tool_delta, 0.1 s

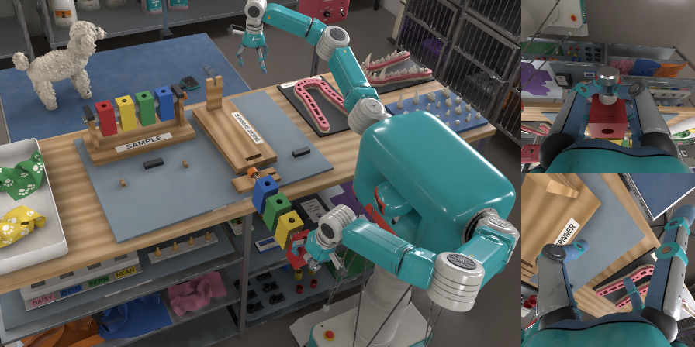R 26 1034 1692, -2 100 2, 87 1 49, 74, tips 0 -43 123, 93 0 111, 0 44 123, -93 0 111. L 198 1123 865, -16 95 25, -26 21 -94, 36, tips 0 9 121, 10 0 123, 0 -40 123, -39 0 122. Base. Camera 1256, 4 69 73, 100 -6 0

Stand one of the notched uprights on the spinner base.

R500500500500500500501t500500500i503500497m500500500r497500497 L499500498502498500485t502478485i463508466m508543477r543503476 B497500500
